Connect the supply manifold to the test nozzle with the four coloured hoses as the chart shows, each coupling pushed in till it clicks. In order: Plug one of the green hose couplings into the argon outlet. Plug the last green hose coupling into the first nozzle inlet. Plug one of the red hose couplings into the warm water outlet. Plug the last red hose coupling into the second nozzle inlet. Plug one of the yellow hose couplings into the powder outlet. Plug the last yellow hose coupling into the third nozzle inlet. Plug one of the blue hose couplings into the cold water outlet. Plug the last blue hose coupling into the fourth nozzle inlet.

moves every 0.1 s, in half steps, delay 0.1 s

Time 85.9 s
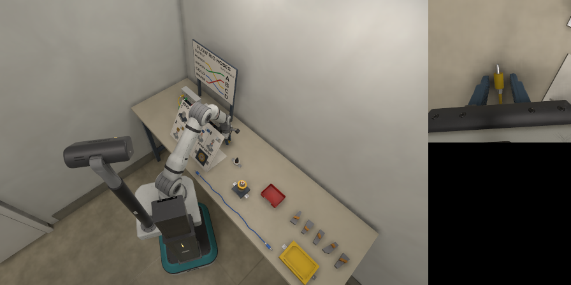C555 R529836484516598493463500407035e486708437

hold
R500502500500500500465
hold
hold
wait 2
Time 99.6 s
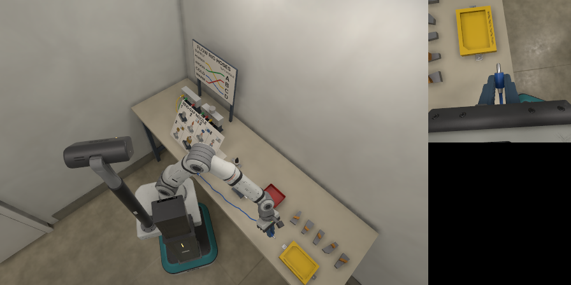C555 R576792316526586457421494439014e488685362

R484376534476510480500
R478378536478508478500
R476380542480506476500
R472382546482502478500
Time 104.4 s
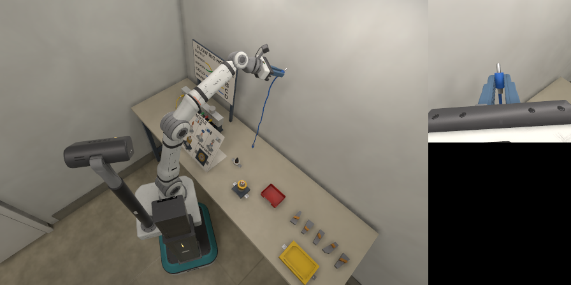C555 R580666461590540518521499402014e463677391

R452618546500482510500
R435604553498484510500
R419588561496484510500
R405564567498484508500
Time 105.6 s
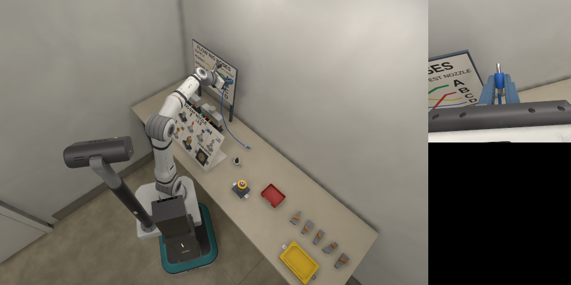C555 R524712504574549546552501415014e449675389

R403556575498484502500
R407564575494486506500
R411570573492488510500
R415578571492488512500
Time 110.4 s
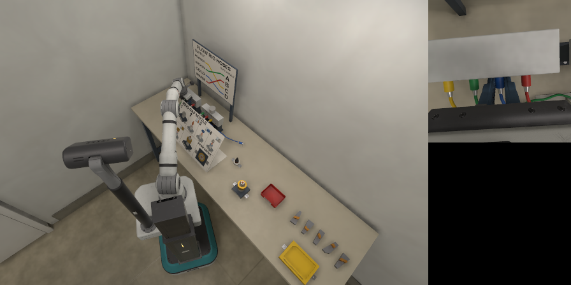C555 R455812561522595520567500426014e442725462

R498496498
hold
hold
R498496498500500500521
hold
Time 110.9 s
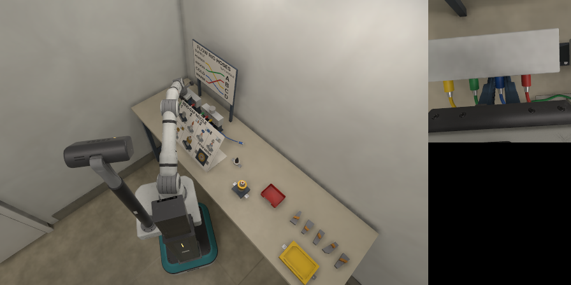C555 R455813561523595521567500426014e442724461

hold
hold
hold
hold
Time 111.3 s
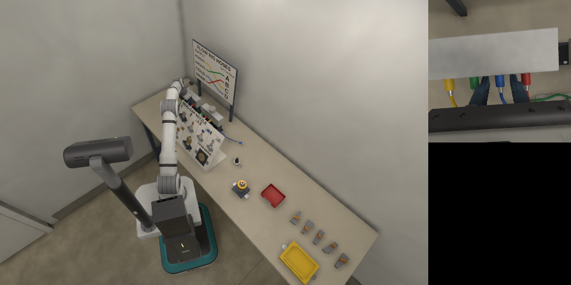C555 R454812561523595521567500426035e442724461

hold
hold
R500478498498500502500
R500456498496500506500
R504442492494500508500
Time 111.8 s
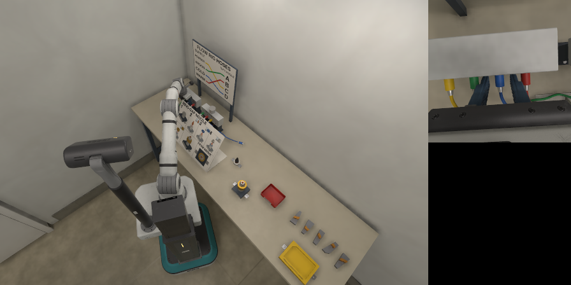C555 R454811561523595520567500426035e442724461

R512442482494500506500
R528452464496500504500
R549464442
R571472423
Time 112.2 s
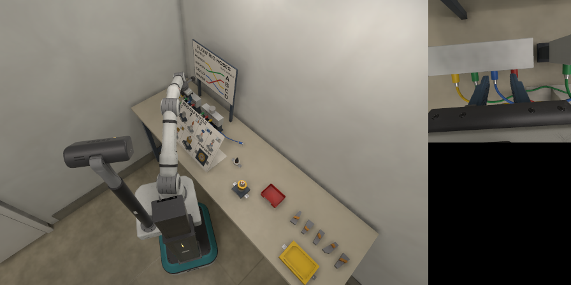C555 R457799557518597517567500426035e445717457

R581476411
R583476407
R583476405
R585478405
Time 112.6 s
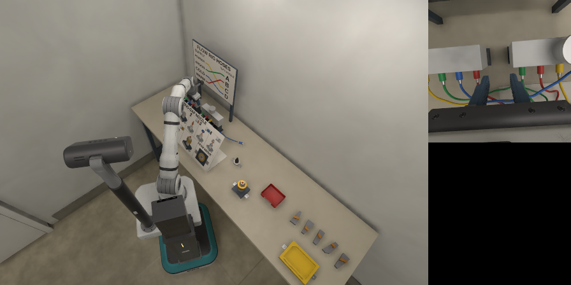C555 R474793538518597517567501426035e452701443

R585478405
R583478407
R583478407
R587482409
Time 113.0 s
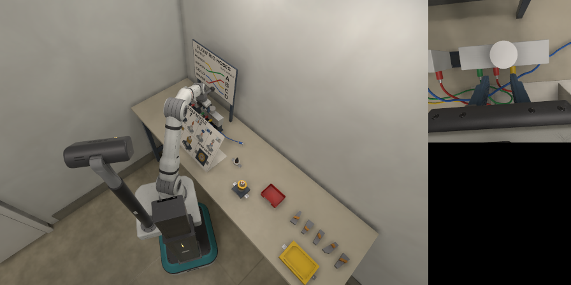C555 R492789517518597517567501426035e459690427

R593488415498504500500
R603506429500518500500
R609526447500534502500
R612546465500552504500
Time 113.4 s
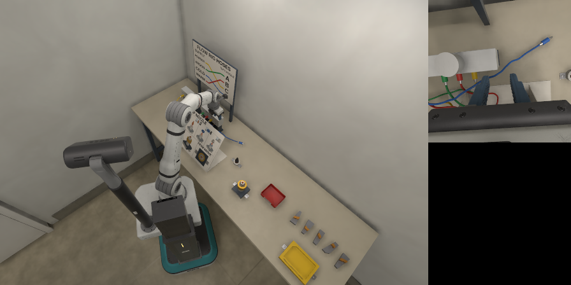C555 R512786499518597516563501422035e465685416

R612558481502564504500
R604572481502568504500
R594582477500568504500
R576592473498566504500
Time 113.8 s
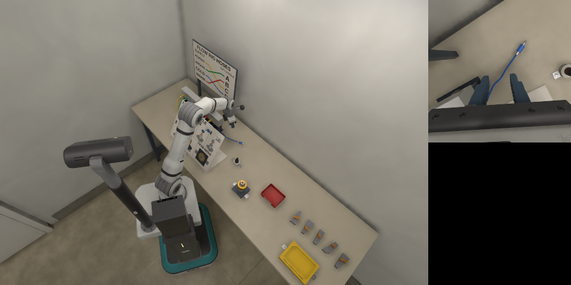C555 R536799492520598509523504403035e478693422

R558598469498560504500
R542588470496548504500
R532574474496536502500
R524556480498526500500
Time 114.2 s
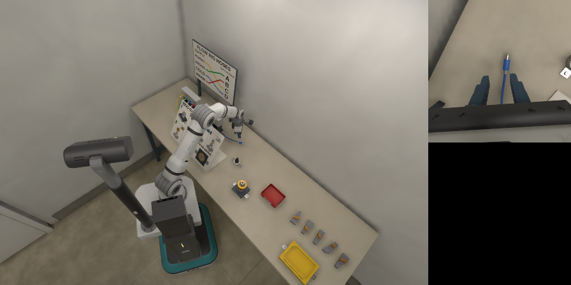C555 R550819486517598498479502402035e491705430

R516538486498516500500
R508518492498508500500
hold
hold
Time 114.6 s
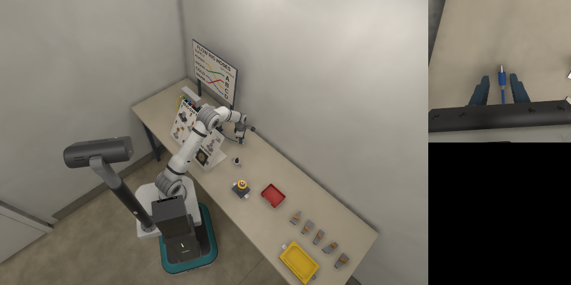C555 R554828482516598494466500406035e496711432

hold
hold
R494512500500502500500
R488524498
R488528498500502502500
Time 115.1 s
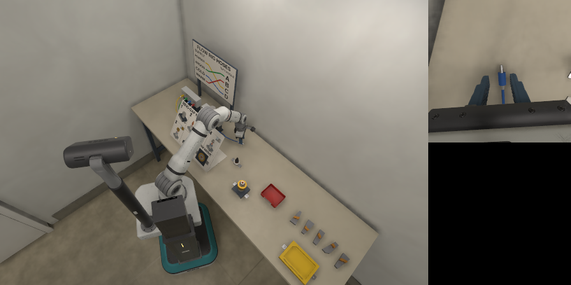C555 R553829482517598494465500406035e496711433

R492526498
R498524498
R500520500
R500512500
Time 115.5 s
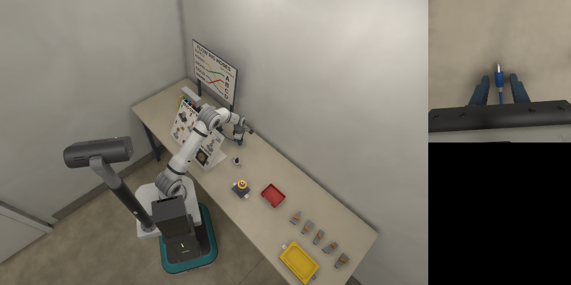C555 R552835482516599494464500407035e497713434

hold
hold
R500502500500500500465
hold
hold
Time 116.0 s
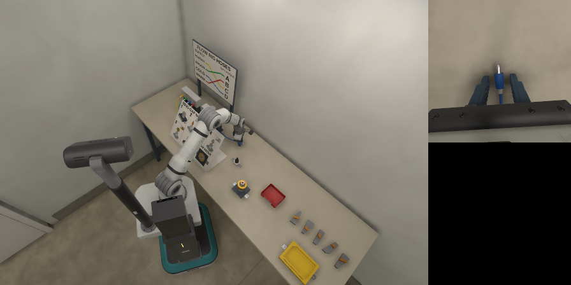C555 R552836482516599494464500407035e497714435

hold
hold
hold
hold
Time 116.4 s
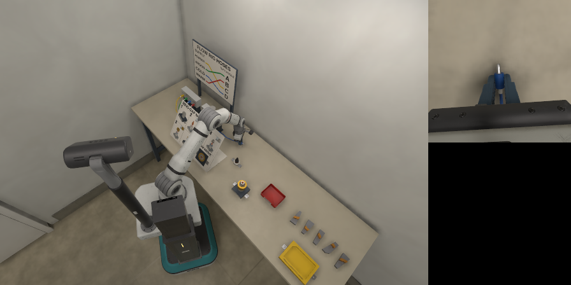C555 R552836482516599494464500407014e497714435

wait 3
R492478502500498500500
R482452504500492500500
R468422506500476500500
R456404510502460502500
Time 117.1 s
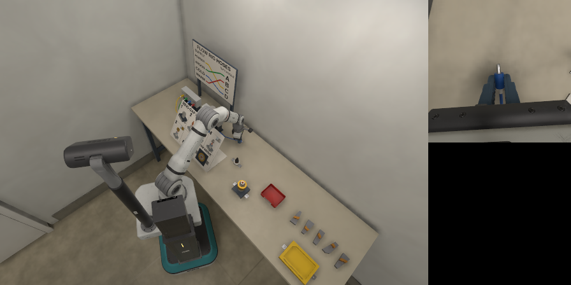C555 R549829482516599495469500405014e495711433

R436398515502448504500
R416404517500440506500
R400420521498436506500
R390436525498434506500
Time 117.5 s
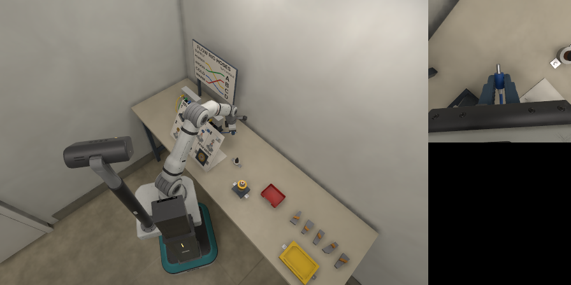C555 R533808486514599502510500400014e482696425

R386450531498436504500
R392460539498442504500
R410476549498452504500
R429488553500464504500
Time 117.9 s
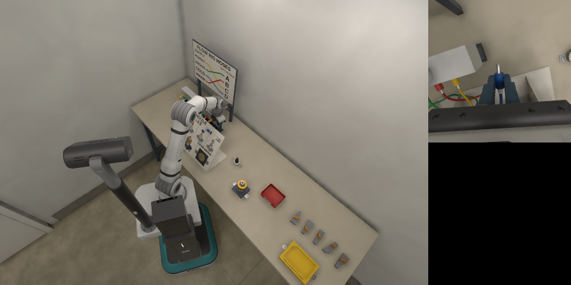C555 R510797494510599506553499415014e469689420

R452496546500474504500
R470500534500484502500
R486500520500492502500
hold
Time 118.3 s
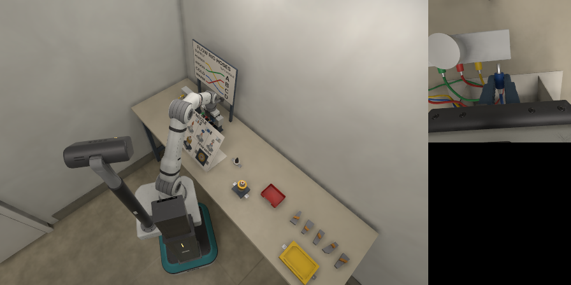C555 R500796503507599507567500426014e465690424

hold
hold
R500516498500500498500
R498532498
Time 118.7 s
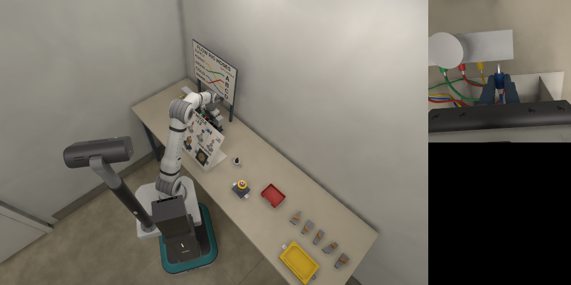C555 R500797503507600507567501426014e465690425

R496542498502500498500
R496542496
R498540498504500496500
R500536500506500494500
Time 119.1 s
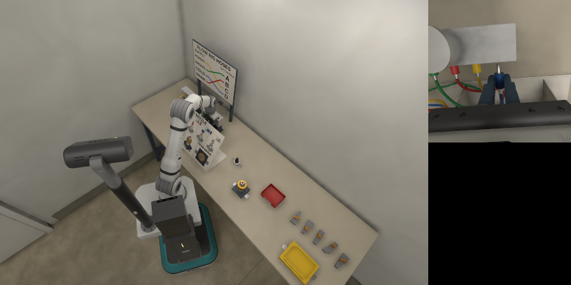C555 R499806502508599508567500426014e466692428

R502532502506500494500
R502526500504500496500
R502516502
R502506502500500498500
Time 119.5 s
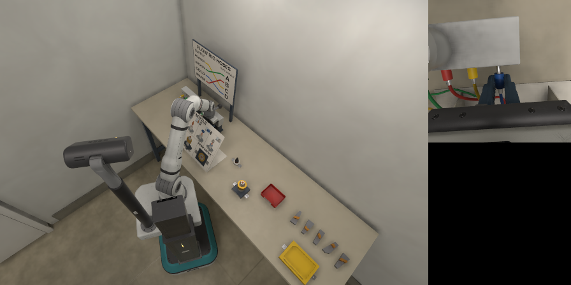C555 R500812503512599511567500426014e466694430

R506500504
R508498508
R510498510
R512498510
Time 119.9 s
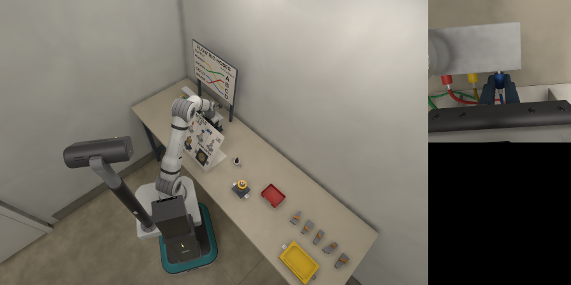C555 R501813504513599511567500426014e467695431

R514498512
R516498514
R516498514
R518498516
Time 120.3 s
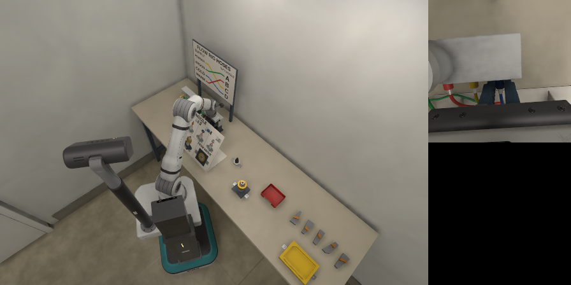C555 R503813505512599510567500426014e468696432

R516498514
hold
hold
R508498508
R504498504
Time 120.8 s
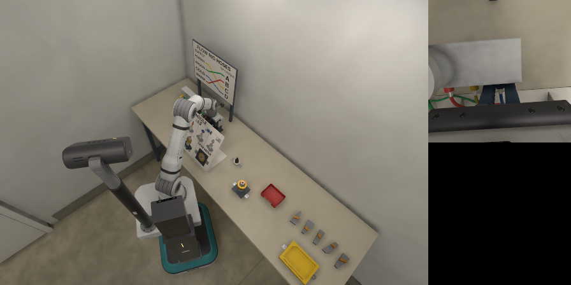C555 R503813506512599510567500426014e469697433

R500498500
R498498498
hold
hold
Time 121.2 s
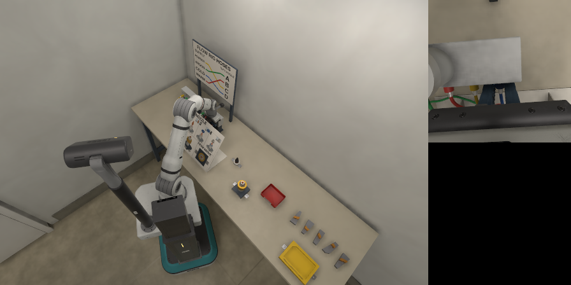C555 R503813506513599511567500426014e468696432

R496498498500500500521
hold
hold
R498498498
hold
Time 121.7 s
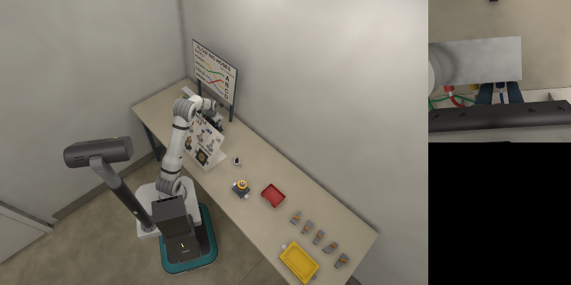C555 R503813506513599511567500426027e468696432

hold
hold
hold
R500478498498500502500
R498456498496500506500
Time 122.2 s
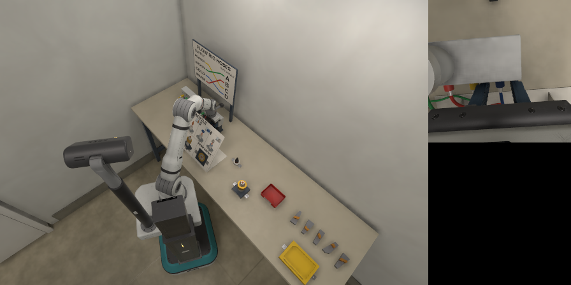C555 R503812506512599511567500426035e468696432

R498442498496500506500
R500436498494500506500
R500428498496500504500
R500416500502500500500
